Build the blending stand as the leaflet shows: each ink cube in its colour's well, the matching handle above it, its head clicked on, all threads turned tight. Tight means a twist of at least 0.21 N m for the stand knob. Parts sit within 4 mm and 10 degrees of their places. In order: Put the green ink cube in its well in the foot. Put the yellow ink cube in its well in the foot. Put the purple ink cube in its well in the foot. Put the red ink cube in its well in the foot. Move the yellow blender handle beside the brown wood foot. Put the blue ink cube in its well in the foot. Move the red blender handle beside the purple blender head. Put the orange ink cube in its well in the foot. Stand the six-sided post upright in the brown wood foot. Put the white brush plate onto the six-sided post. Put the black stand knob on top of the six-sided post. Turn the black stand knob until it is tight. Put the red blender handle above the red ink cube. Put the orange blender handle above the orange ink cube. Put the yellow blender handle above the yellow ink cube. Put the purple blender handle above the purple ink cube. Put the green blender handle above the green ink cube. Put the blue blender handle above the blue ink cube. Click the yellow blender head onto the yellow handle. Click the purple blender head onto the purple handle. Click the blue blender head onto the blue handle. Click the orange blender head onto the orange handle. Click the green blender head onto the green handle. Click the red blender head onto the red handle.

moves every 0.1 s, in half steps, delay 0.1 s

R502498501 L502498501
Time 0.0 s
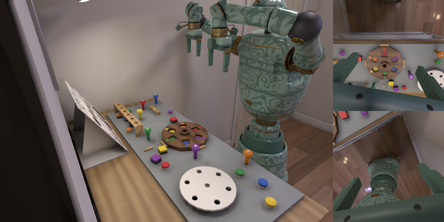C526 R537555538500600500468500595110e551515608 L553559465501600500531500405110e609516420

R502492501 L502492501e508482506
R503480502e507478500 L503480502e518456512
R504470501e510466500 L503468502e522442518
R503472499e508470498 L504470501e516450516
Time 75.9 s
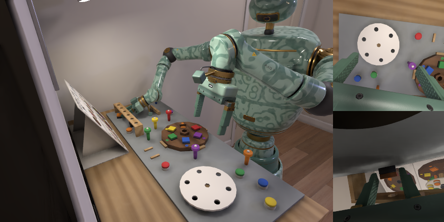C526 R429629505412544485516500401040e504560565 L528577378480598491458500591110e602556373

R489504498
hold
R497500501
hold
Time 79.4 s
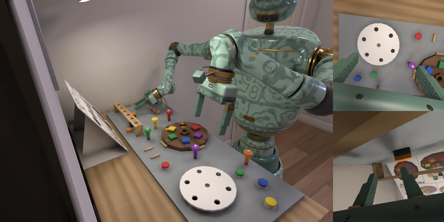C526 R448620517412547492509500400046e513554577 L528577378480598491458500591110e602556373

R480458603500524490500
R483458602499522487508e557474541
R495458599497520483500e562476540
R513464584493516475500
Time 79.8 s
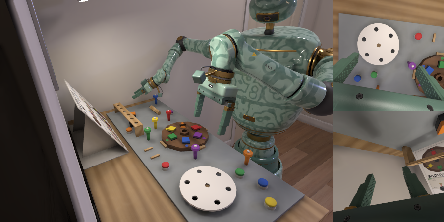C526 R444612539417555506492499400054e524547587 L528577378480598491458500591110e602556373

R541486536486508464500
R561510481481502453500
R567526437479498449500
R564534413480494452500
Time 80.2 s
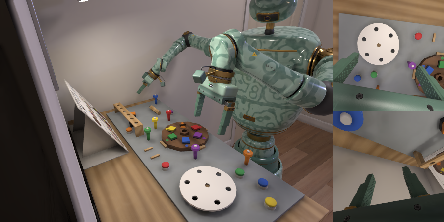C526 R454610543436576503486492401054e534541592 L528577378480598491458500591110e602556373

R556534400484490453500e450520473
R541530397492484456500
R510522400501478464500
R479518408506472473500
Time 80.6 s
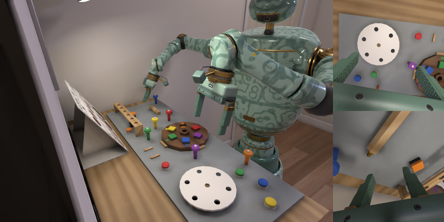C526 R464617522464593491492487401054e524544587 L528577378480598491458500591110e602556373

R444510425513470487500
R426506445517472497500
R434512465513478502500
R455520481509486504500
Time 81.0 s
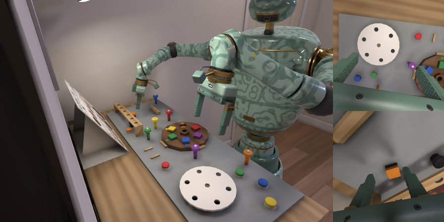C526 R452619508475596494512497401054e508554572 L528577378480598491458500591110e602556373

R477514491
R494504498501498503500
hold
R501498503
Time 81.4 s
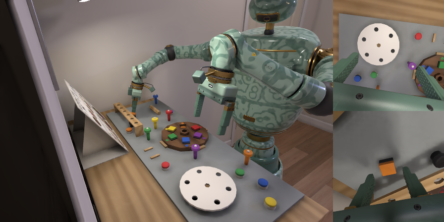C526 R448622506473596495517500401054e504557566 L528577378480598491458500591110e602556373

R499502502
R498514503
R496526502502500501500
R494530501
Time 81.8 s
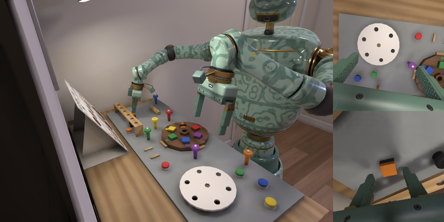C526 R447624506473596495517500401054e504557566 L528577378480598491458500591110e602556373

R494524501
R497516501
R497510501
R498504499
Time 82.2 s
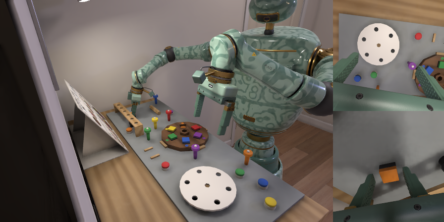C526 R446629506473596496517500401054e503559565 L528577378480598491458500591110e602556373

hold
hold
R502498501499500502466
hold
hold
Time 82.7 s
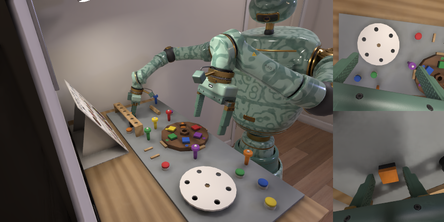C526 R446629506472596495517500401054e503559565 L528577378480598491458500591110e602556373

hold
R500494500
R500474500
R503448499
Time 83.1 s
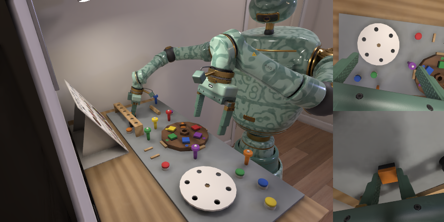C526 R446629506472596495517500401031e503559565 L528577378480598491458500591110e602556373

R508424496500502500500
R517412490501504498500
R541428475501504498500
R566450460500504500500
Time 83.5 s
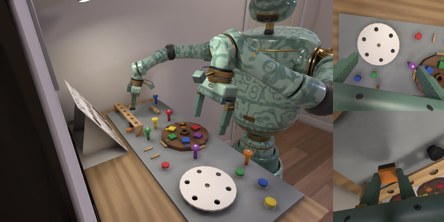C526 R447614505472596496516500401031e504556567 L528577378480598491458500591110e602556373

R584474451500504500500e494490491
R590492447501504498500
R593500445499504497500
R595504444499504497500
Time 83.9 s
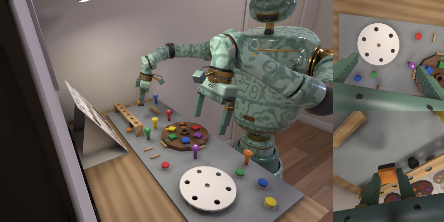C526 R463607496471596497513501401031e503554566 L528577378480598491458500591110e602556373

R592502444500506500500
R593500445500506500500
R593498445
R593500445499504497500
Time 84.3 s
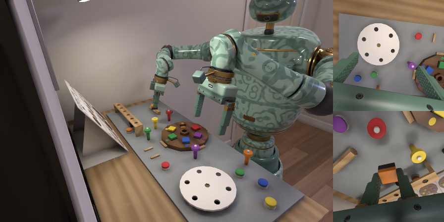C526 R482608484471596498509500400031e499556558 L528577378480598491458500591110e602556373

R591500446
R591500446501504498500e472496410
R592502447500506500500
R584512451500506500500
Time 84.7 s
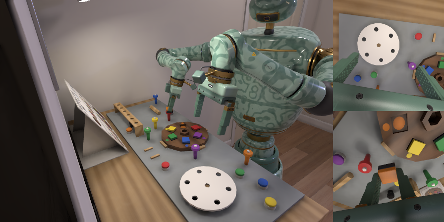C526 R502608473472596499507500400031e493557542 L528577378480598491458500591110e602556373

R560538466
R531560483498502499500
R513560495498502499500
R506544499
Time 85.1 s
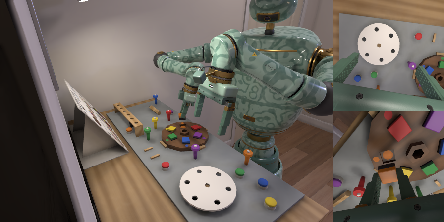C526 R515615465472596499504500400031e491560526 L528577378480598491458500591110e602556373

R503522499
hold
hold
R499500502
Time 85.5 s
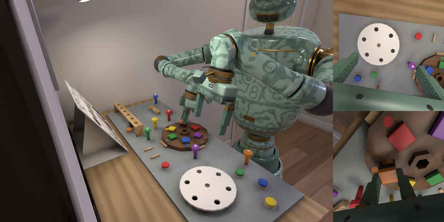C526 R516621465472596499503500400031e492564526 L528577378480598491458500591110e602556373

R500508500500502500500
R501514498
R503516499
R502514501
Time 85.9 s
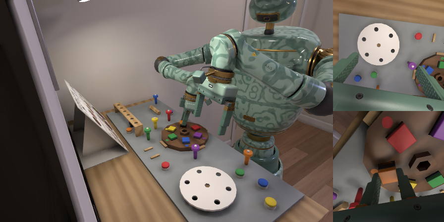C526 R515624464472596500502500400031e492565526 L528577378480598491458500591110e602556373

R499512502
R499510502
R502506501
R502502501
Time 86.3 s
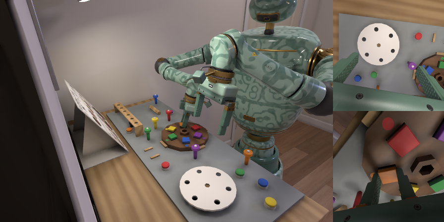C526 R515626464472596499502500400031e492567526 L528577378480598491458500591110e602556373

hold
hold
R500500500
R499498502500500500515
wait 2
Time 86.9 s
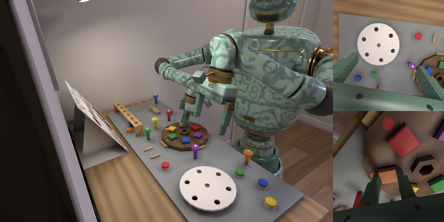C526 R515626465472596500502500400044e492567526 L528577378480598491458500591110e602556373

R502498501
R502494501 L501498506
R504474501 L499498526503492502500
R506450502500502500500 L497500551511480502500
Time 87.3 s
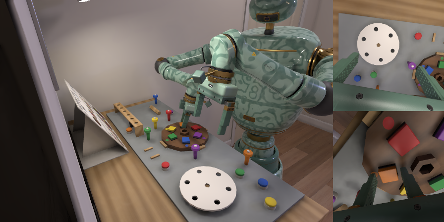C526 R515625465472596500502500400046e492567526 L528577379480598491458499591110e602556373

R499426512496510495500 L495500574516468501500
R487418523491518492500 L494498583522458500500
R468444551489526485500 L496498577527448499500
R451478575489534480500 L497498564531442494500
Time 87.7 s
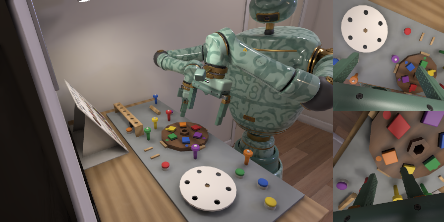C526 R514610468476597497493496400046e491558530 L526577394480598498436488576110e600553374

R442496588489538478500 L498498557533440494500
R439498589488538479500 L496498555533438494500e494494505
R440498587489536480500 L498500552533438494500
R440500587489536480500 L497502551533438494500
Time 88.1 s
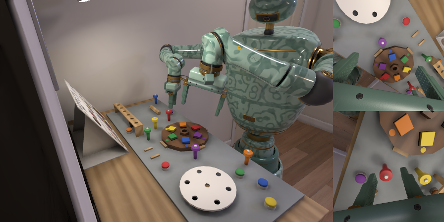C526 R501609486491599493466491406046e500555559 L526577407482598513409478536110e599550376

R441500586489536480500 L496506548533438494500
R440498587488536479500 L495510545532438493500
R441498586489536480500 L494522547533442491500
R440498587489536480500 L494536552531444490500
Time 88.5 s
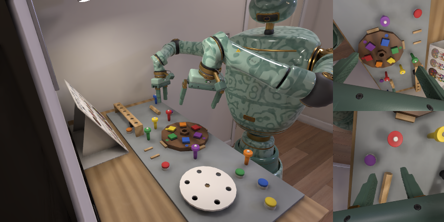C526 R488609505503599485441490420046e513550578 L525578417478594527403481486110e599551375

R441500586489536480500 L497562551528452488500
R443504582489536480500 L497580547525460488500
R451524571492534480500 L498578535520470489500
R461546553492530483500 L497562525515478493500
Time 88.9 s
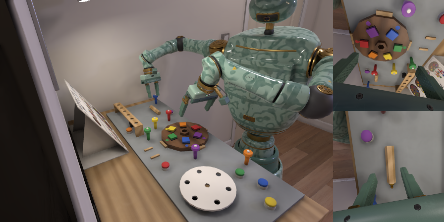C526 R476610522513596475421495439046e521547585 L524593427475590537412495452110e600560375

R479558527496520488500 L498532513508488496500
R497554508 L502510504
R504534498501502498500
hold
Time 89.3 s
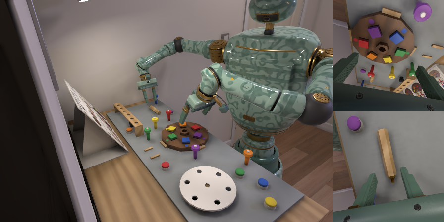C526 R472621527518594471414501449046e519548583 L523599430475589539416500445110e600566376

hold
hold
R506512487501500503500
R509526477
R511536476499498502500
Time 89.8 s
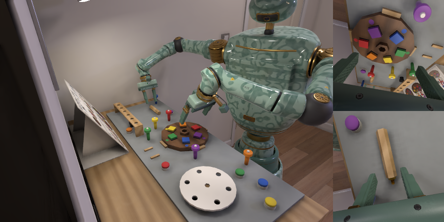C526 R473623526517594471414500449046e519548583 L523599430475589539416500445110e600566376

R509538484
R506528492
R505516496500500500467
R502506497
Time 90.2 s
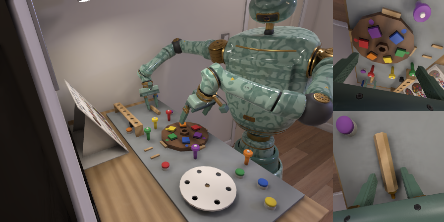C526 R474630522517594471414499448046e517550581 L523599430475589539416500445110e600566376

hold
hold
R500496500 L500500500
R500476500
R500448500500502500500
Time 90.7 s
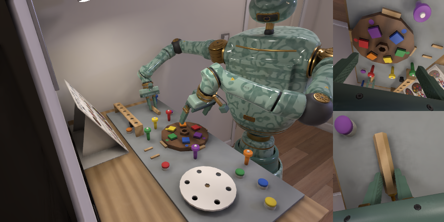C526 R475631522517594471414500448024e516550581 L523599430475589539416500445110e600566376

R504424498499506497500
R505410496500512493500e515492513
R506398492499522487500e514498512
R509396484498534482500 Le501508503
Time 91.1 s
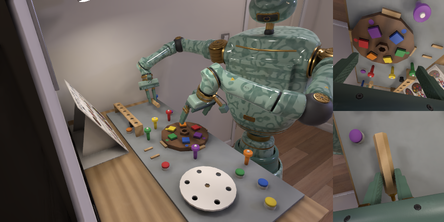C526 R475616522517594470412501453024e520548583 L523599430475589539416500445110e600566376

R516406472500542476500
R524424458502548470500
R528450449504554462500
R532474447505556457500
